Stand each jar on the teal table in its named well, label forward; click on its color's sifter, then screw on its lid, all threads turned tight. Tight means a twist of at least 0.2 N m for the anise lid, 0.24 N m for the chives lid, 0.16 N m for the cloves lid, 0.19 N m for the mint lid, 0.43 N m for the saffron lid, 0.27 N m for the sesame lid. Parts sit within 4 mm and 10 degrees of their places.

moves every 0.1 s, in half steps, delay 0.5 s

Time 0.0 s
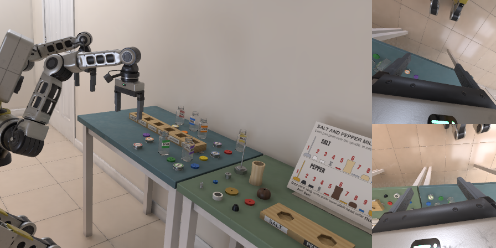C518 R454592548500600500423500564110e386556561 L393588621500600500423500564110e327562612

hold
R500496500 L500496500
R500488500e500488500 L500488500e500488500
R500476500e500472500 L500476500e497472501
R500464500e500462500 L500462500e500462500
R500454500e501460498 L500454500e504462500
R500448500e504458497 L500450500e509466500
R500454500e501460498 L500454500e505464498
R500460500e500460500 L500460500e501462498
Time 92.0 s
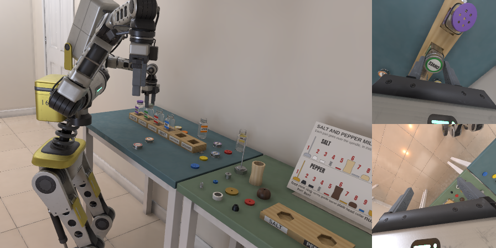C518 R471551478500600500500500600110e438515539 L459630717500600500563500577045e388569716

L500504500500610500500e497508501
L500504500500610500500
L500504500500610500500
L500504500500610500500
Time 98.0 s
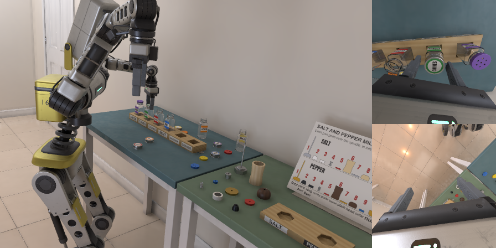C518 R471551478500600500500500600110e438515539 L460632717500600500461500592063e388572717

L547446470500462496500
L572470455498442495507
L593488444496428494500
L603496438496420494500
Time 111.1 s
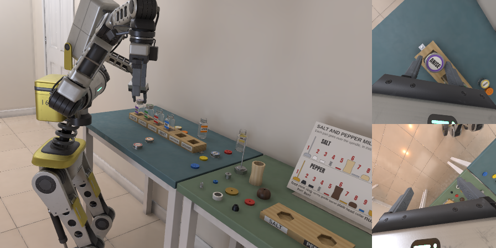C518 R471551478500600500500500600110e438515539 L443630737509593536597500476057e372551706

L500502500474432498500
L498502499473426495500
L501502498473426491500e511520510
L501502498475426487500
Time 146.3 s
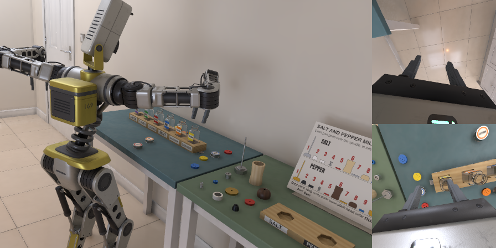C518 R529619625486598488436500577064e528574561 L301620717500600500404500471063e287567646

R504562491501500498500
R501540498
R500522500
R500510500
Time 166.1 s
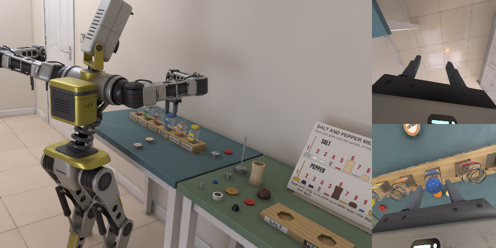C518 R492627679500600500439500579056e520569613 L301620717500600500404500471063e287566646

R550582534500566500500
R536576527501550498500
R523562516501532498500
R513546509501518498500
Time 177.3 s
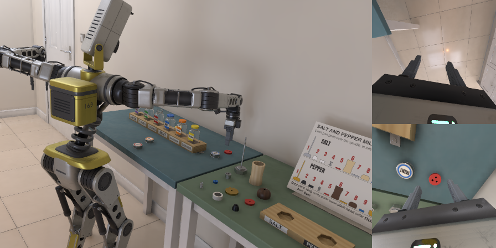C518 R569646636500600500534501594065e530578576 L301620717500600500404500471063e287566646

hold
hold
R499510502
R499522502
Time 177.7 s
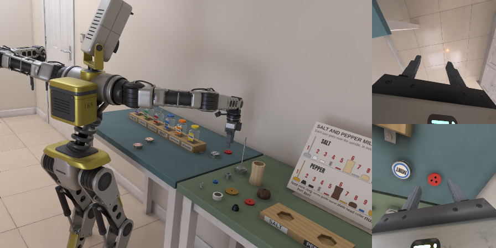C518 R569648636500600500534500594065e530578577 L301620717500600500404500471063e287566646

R499532502
R500538500
R500536500
R500526500
R500512500
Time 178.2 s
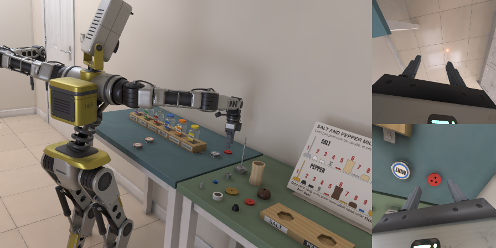C518 R569649636500600500534500594065e530579577 L301620717500600500404500471063e287566646

hold
hold
R500500500500500500463
hold
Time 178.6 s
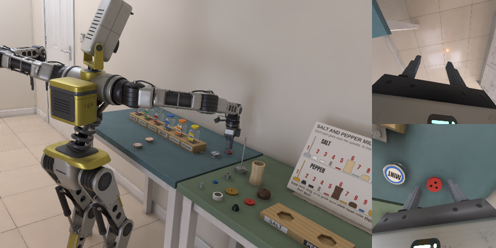C518 R569657636500600500534500594065e530582579 L301620717500600500404500471063e287566646

hold
hold
hold
hold
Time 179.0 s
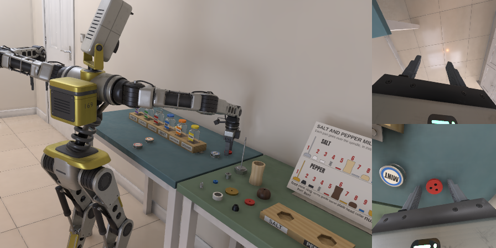C518 R569658636500600500534500594057e530582579 L301620717500600500404500471063e287566646

R498486504
R492472507
R473456518499500497500
R453444532
R433438545498500495500
R417440554496500494500e498468517
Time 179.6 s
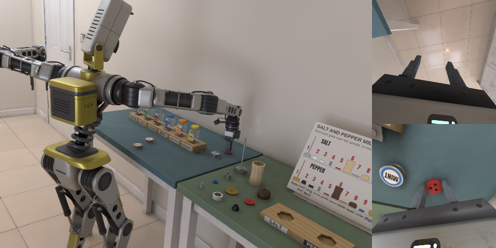C518 R569658636500600500534500594038e530582579 L301620717500600500404500471063e287566646

R412442559496500494500
R412444559498500495500
R412444559498500495500
R412446559498500495500
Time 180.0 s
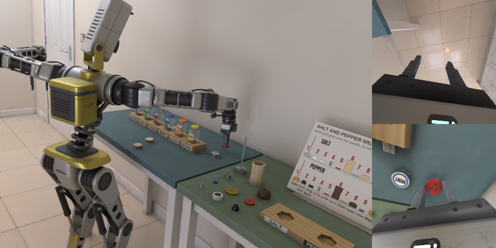C518 R561647641502600499534500594038e530577578 L301620717500600500404500471063e287566646

R410450560498500495500
R409458562496500494500
R406466562496500494500e473470580
R402476565498502495500e466470581
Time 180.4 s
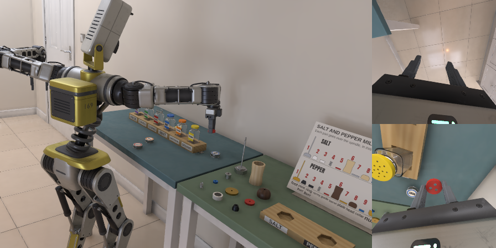C518 R542634654508600498534500594038e529571586 L301620717500600500404500471063e287567646

R402484565498502495500
R402492565496500494500
R401496567497500492500
R402496565499500493500
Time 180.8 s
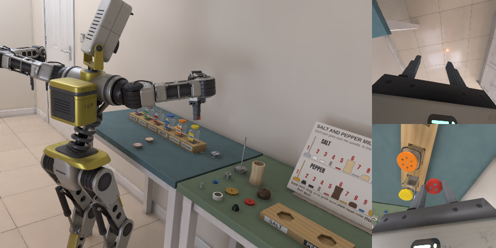C518 R521623667513599495534500594038e525565601 L301620717500600500404500471063e287566646

R406498562499500493500
R412502559498500495500
R432510546498500495500
R453516530
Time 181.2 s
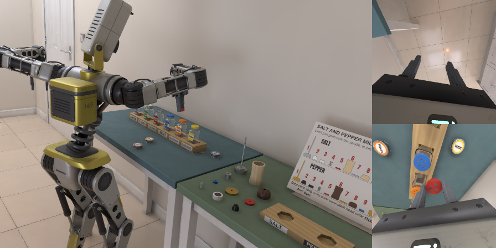C518 R500620682518598493535501594038e513562621 L301620717500600500404500471063e287566646

R476516517
R492514507
R496510503
R500506500
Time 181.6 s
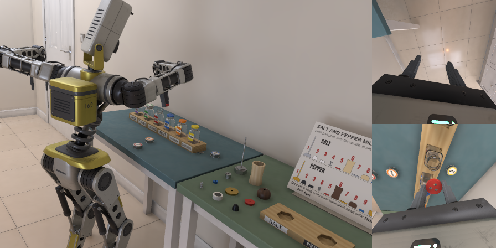C518 R479620695523597491535500594038e497562637 L301620717500600500404500471063e287566646

R500504500
hold
hold
hold
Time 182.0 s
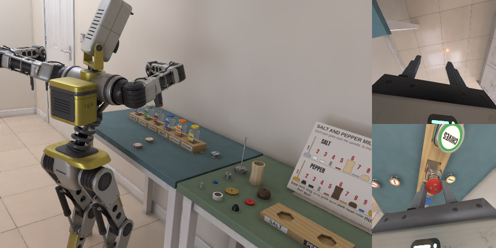C518 R475624699524597491535500594038e494564640 L301620717500600500404500471063e287566646

R500508500
R500516500
R501514498
R503508499
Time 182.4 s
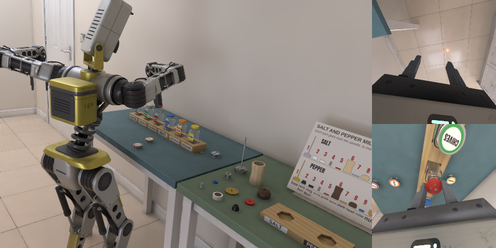C518 R474624699524597491535500594038e494564640 L301620717500600500404500471063e287566646

R508506497
R511504496
R505502498504500513500
R503502499510500525500
R503504499512500530500
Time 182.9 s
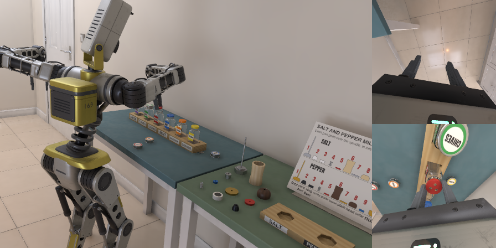C518 R475627699524597491535500594038e494566640 L301620717500600500404500471063e287566646

R500506500512500530500
R495506502508500520500
R495504502
hold
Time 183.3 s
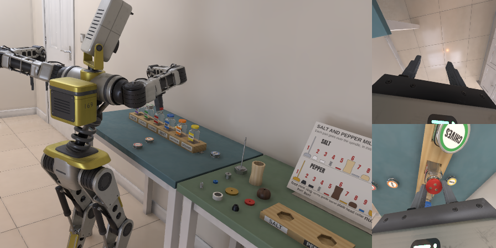C518 R476628698517598493535500594038e500567636 L301620717500600500404500471063e287566646

hold
R500500500
hold
R500502500
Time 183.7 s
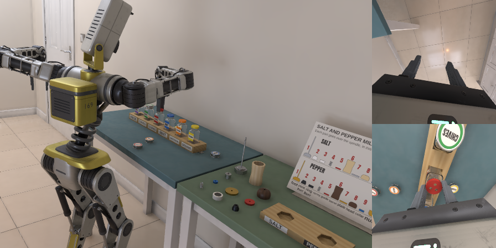C518 R476629698500600501535500594038e505570632 L301620717500600500404500471063e287566646

R500508500
R500516500
R500522500
R500530500
R500536500
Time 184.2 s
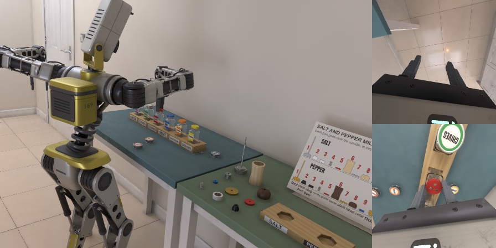C518 R475629698500600500535500594038e505570632 L301620717500600500404500471063e287566646

R500538500
R500538500
R500534500
R500520500
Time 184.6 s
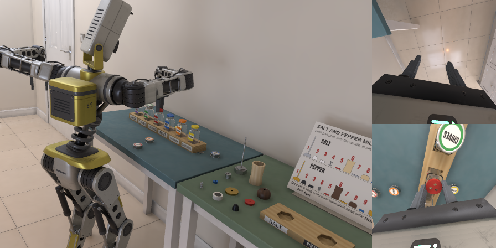C518 R475629698500600501535499594038e505570633 L301620717500600500404500471063e287566646

R500504500
R500492500
R498484499
R498482499
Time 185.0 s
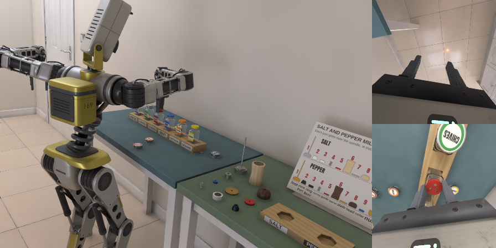C518 R475630698500600501535499594038e505571632 L301620717500600501404500471063e287566646

R500490500
hold
R500498500
hold
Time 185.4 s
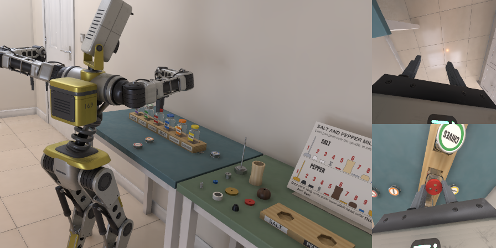C518 R475629698500600500535500594038e505570632 L301620717500600500404500471063e287566646

hold
R500510500
R500518500
R500514500
R500506500500500500518
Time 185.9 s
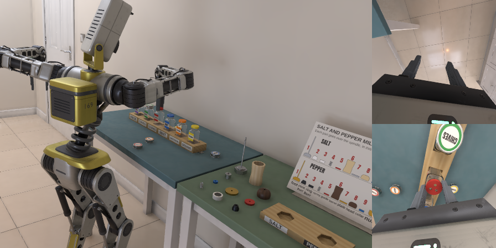C518 R475627698500600500535500594038e505569632 L301620717500600500404500471063e287566646

hold
hold
hold
R500498500
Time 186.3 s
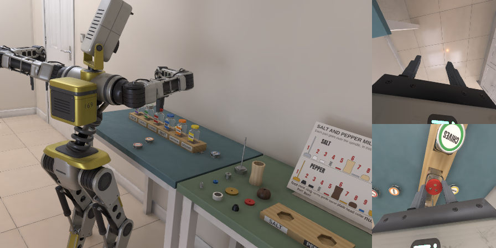C518 R475630698500600500535500594038e505570633 L301620717500600500404500471063e287566646

R500486500e498486499
R506472501500498500500
R526460506500490500500
R549462514500482500500
R572498518500474500500
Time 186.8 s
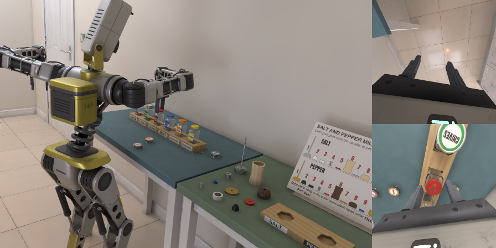C518 R475630698500600500535500594056e505571633 L301620717500600500404500471063e287566646

R588542522498468499514
R585576523498468499500
R572588521500472500500
R551580514503480499500
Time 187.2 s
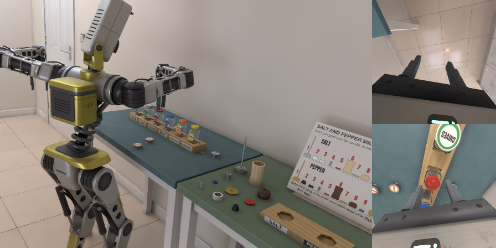C518 R479623699500600501530499595056e505567632 L301620717500600500404500471063e287566646

R534562508501488498500
R518542505500494500500
R507526504
R502514501
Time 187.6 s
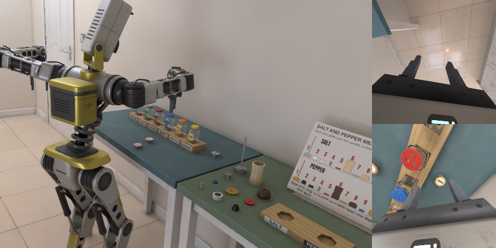C518 R497634704500600499508501600070e505576633 L301620717500600500404500471063e287566646

R500506500501500498500
R500502500
R500502500
hold
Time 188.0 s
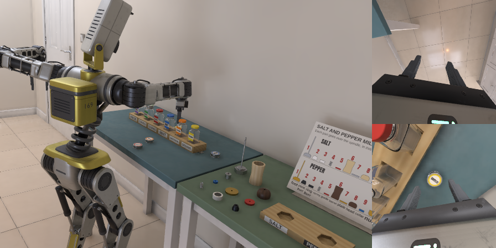C518 R504646706499600500500500600070e504582634 L301620717500600500404500471063e287566646

hold
hold
R500510500
R500520500
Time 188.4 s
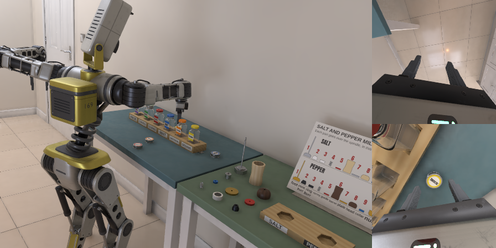C518 R504647706500600500500500600070e504582634 L301620717500600500404500471063e287566646

R500532500
R499538502
R499536502
R500526500
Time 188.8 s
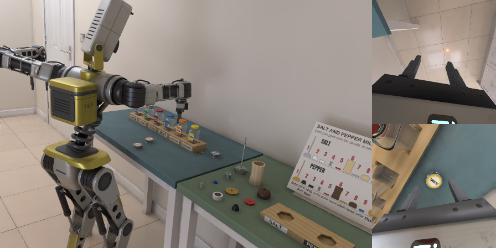C518 R504648706500600500500500600070e504582634 L301620717500600500404500471063e287566646

R500512500
R500504500
hold
R500500500500500500464
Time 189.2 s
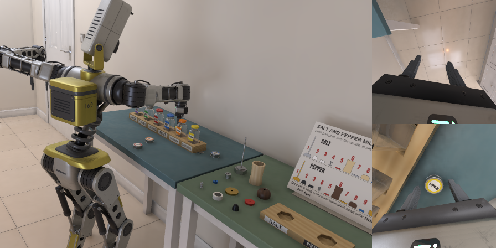C518 R504656706500600500500500600070e502587635 L301620717500600500404500471063e287566646

hold
hold
hold
hold
hold
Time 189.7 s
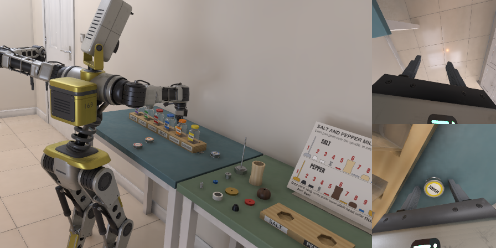C518 R504658706500600500500500600070e502587635 L301620717500600500404500471063e287566646

R502486496500498500500
R502470492500496500500
R507448477503488499500
R513432457505478498500
R520422434505466498500
R523420418506458496500
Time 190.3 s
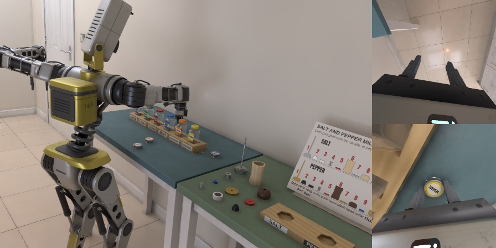C518 R504657706500600500500500600045e502587635 L301620717500600500404500471063e287566646

R526420412507454495500
R527422411505452494500
R528430404506450492500e540466388
R530442396507446490500
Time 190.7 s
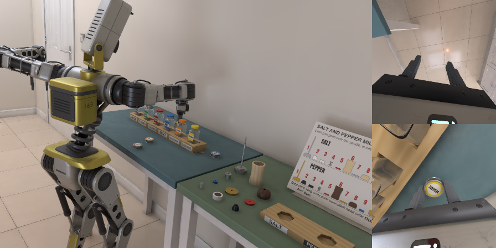C518 R506645699502600503487497599045e514578623 L301620717500600500404500471063e287566646

R533460389506442487500
R534476387506442487500
R532488393506444487500
R529498403505450487500
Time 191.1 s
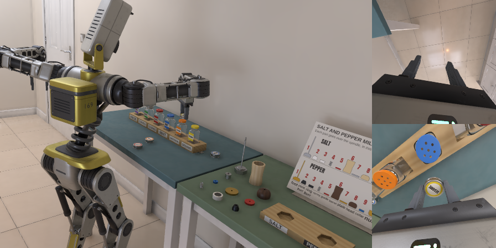C518 R512627680504599510453493588045e526570600 L301620717500600500404500471063e287566646

R523508427504462488500
R516516450502474492500
R509518473500486496500
R504516488499494497500
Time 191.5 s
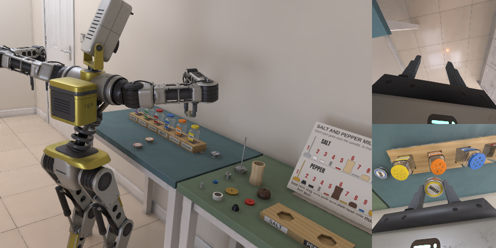C518 R519619655507598519420494560045e529571571 L301620717500600500404500471063e287566646

R502510496
R501506498
R501504498
hold
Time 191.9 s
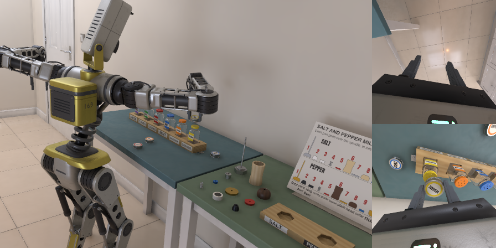C518 R523621641509597524407499537045e527575556 L301620717500600500404500471063e287566646

hold
R499510497
R498518495502498501500
R500518496
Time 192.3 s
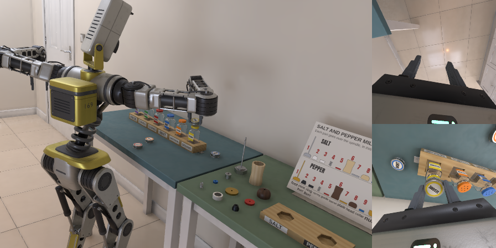C518 R524624640509597524406500535045e526576555 L301620717500600500404500471063e287566646

R500512500500500500500
R503504508
R506500514497500501500
R504502511487500504500
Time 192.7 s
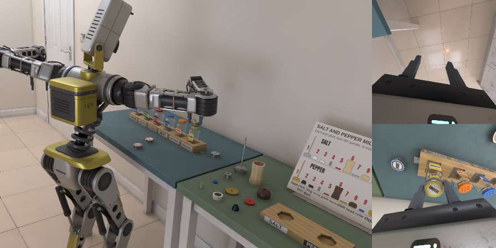C518 R524625639509597524406500535045e526576554 L301620717500600500404500471063e287566646

R501506503475500510500
R500508500470500512500
R501510498470500510500e509486554
R499506497481500506500e504490531
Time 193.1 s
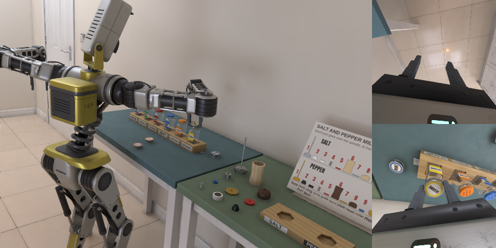C518 R524627640509597524406500535045e527576556 L301620717500600500404500471063e287566646

R499502497
hold
R500500500
hold
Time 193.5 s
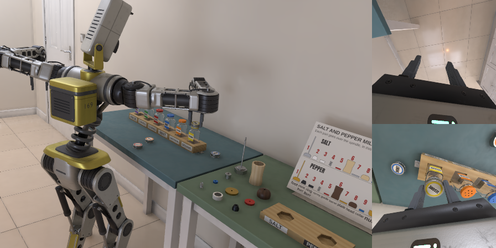C518 R524628641502600506406500535045e529574567 L301620717500600500404500471063e287566646

hold
R500506500
R500512500500504500500
R500510500500530500500
